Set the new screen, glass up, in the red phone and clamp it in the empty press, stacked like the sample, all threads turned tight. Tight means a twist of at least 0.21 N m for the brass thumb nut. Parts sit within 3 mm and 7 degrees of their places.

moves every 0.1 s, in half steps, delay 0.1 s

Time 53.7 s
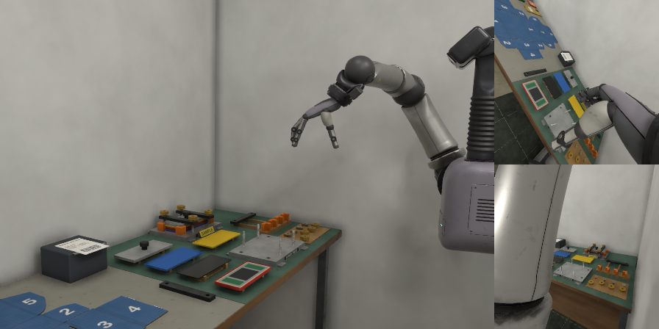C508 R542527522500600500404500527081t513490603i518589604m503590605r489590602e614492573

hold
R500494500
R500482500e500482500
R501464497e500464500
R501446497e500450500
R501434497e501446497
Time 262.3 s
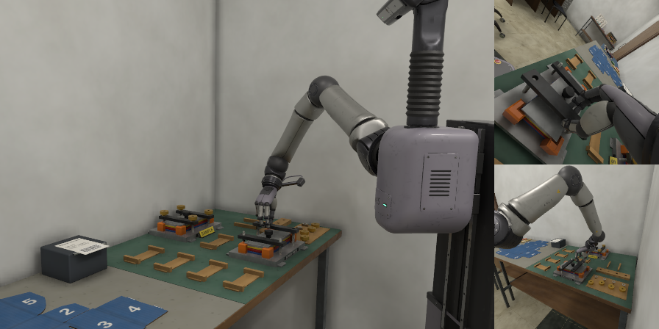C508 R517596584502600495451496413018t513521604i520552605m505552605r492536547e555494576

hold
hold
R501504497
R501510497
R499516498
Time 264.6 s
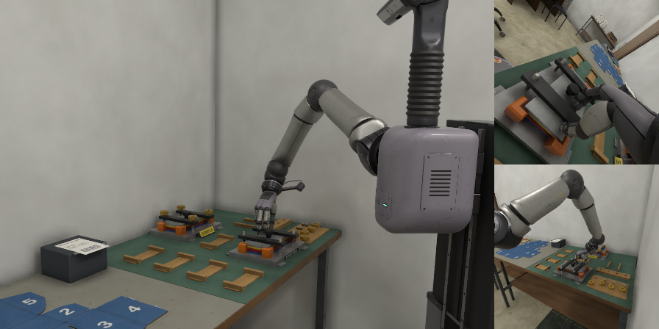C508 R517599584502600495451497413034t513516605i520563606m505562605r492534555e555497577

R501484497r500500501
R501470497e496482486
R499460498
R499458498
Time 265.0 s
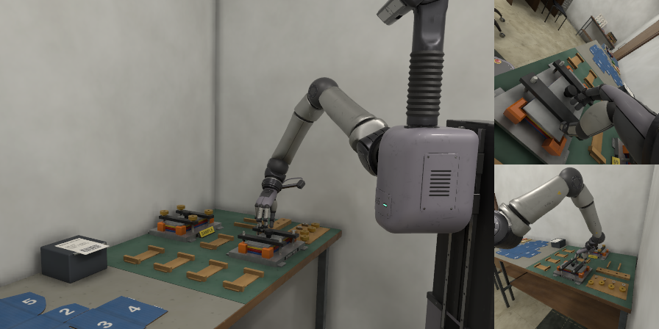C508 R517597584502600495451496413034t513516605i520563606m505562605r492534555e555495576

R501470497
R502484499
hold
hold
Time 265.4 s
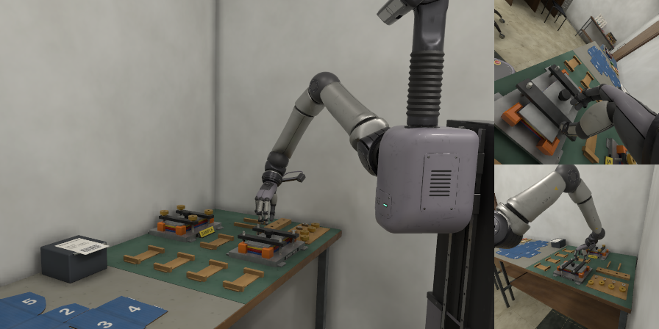C508 R517592584502600495451496413034t513516605i520563606m505562605r492534555e555492574

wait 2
Rt500499500i500501500
Rt500494501i499508501m500492496
Rt499485501i496517501m499481483
Rt500478499i495520499m500476467
Rt500480498i494518497m501483463
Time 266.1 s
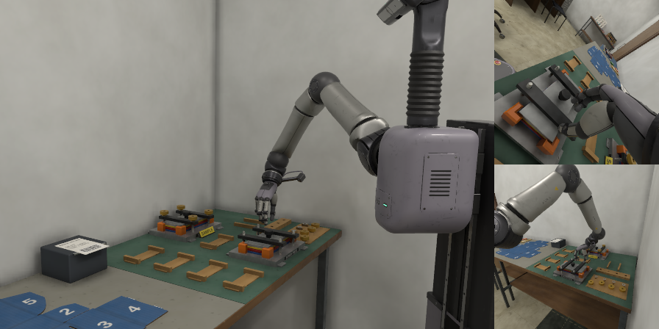C508 R517592584502600495451497413040t512510606i519571607m504553600r492534555e555492574

Rm501494476
Rt500494498
Rm500500497
hold
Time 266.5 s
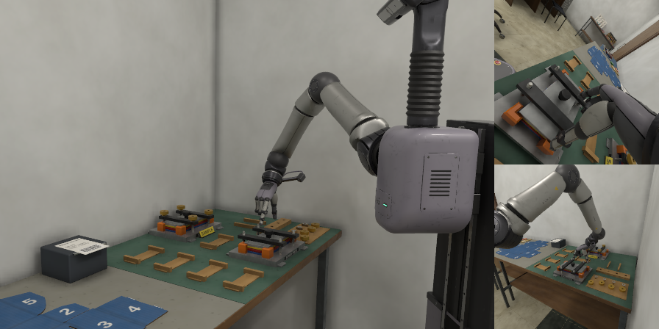C508 R517592584502600495451497413060t512491604i513588604m505537564r492534555e555492574

Rt500499500
Rt500505501i499493501
R503500503t500511499i499486495
R508500508t501515492i500485489
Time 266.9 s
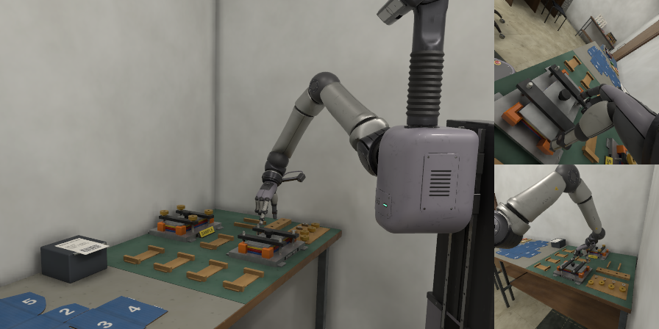C508 R518592584502600495451496413051t512495604i512581604m505537563r492534555e555492574

R517504519t500514488i500488487
R524506529503500501500t500510488i501491491
R534512542t500511493i501490497
R542518549503500503500t501511497i501490499
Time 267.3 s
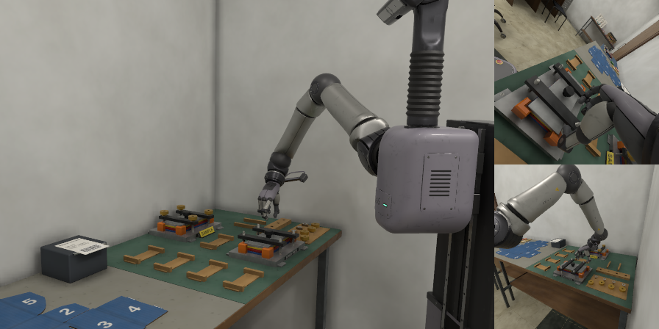C508 R520593588502600495451497413030t513509592i513567592m505537563r492534555e556493575

R547524556505500502500t501508499i501495500
R547530558505500502500t501503500i501496500
R547536556505500502500i500498500
R541540548
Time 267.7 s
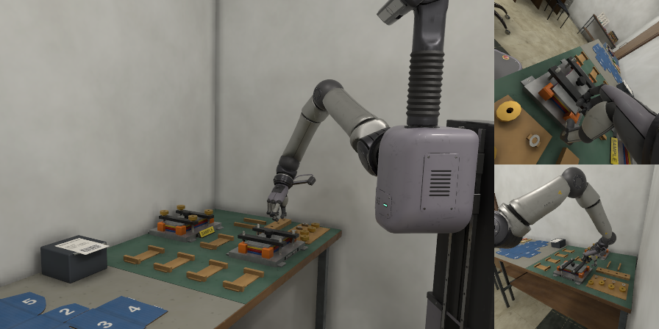C508 R528597598501600497451498413017t514518591i514559592m505537563r492534555e559497579

R532538538503500501500t500503500
R524534529t500502499i501497499m500500499
R515528520503500501500t500503500i500499500
R509520509t500502499i500497499
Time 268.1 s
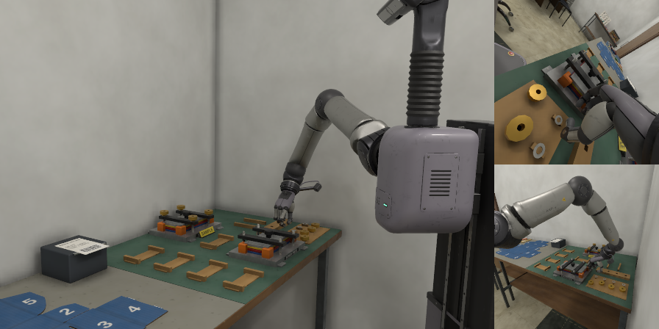C508 R533604605500600498451499413014t514520590i515557591m505537562r492534555e562503584

R505512502t500501500i499501500
R502504499
Ri500502501
hold
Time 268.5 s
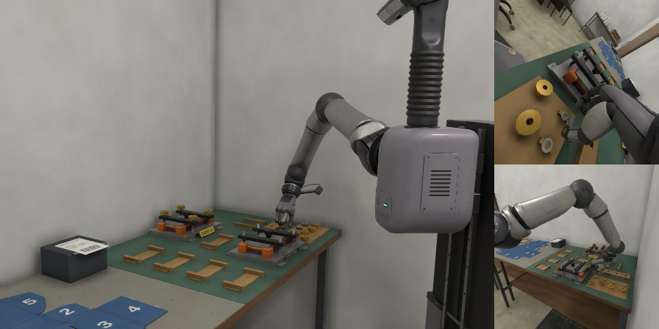C508 R534606606500600499451499413014t514521590i514558592m505537562r492534555e562506585

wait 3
R501510497502502499500
R501522497
R501530497
R500528500
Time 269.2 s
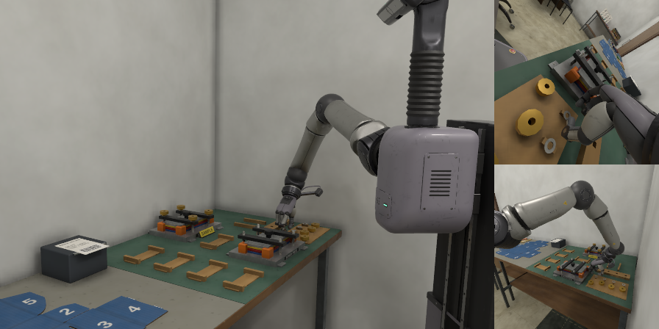C508 R534609605500600500450500413014t514521590i514558592m505537562r492534555e562507585

hold
R499508498
hold
hold
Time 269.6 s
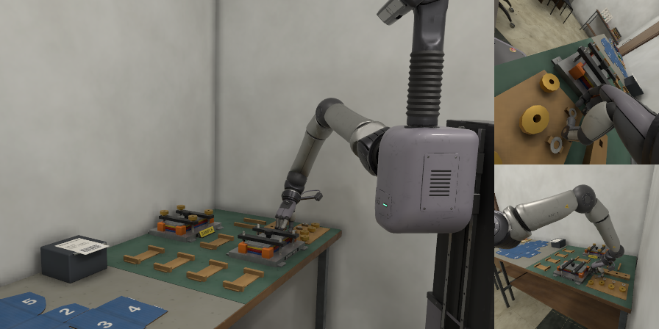C508 R534612606500600500450500413014t514521590i514558592m505537562r492534555e563510586

R501498497
hold
Rt500505500i500495500
hold
Ri500495500
Ri501495500
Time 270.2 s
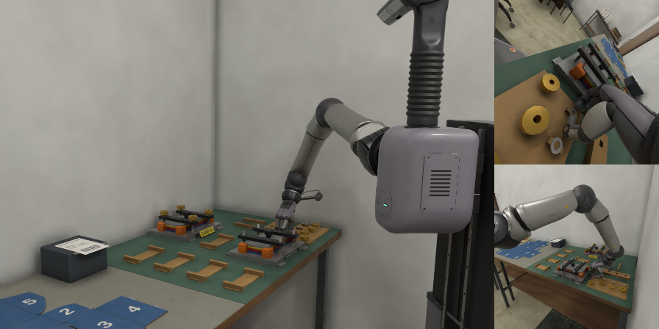C508 R534612606500600500450500413008t514525590i515554592m505537562r492534555e563510586

Ri501495500m500500501
Rt501501500i501495500
Rt500499500i500499499
Rt500502499i500497498m500500498r500500498
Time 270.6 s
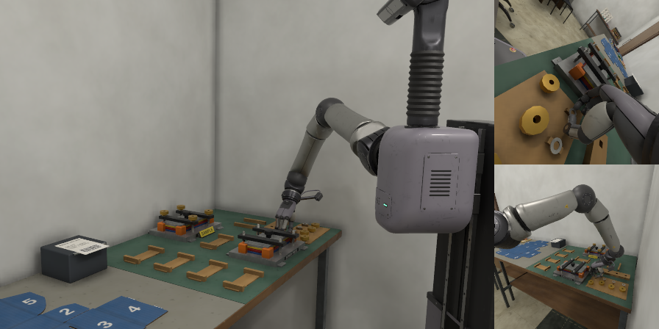C508 R534611606500600500450500413005t514526591i515550592m505537563r492534555e563510586

Rt500502498m500500497
Rt501504498i501496498r500500497
Ri501496499m500500497
Rr500500498
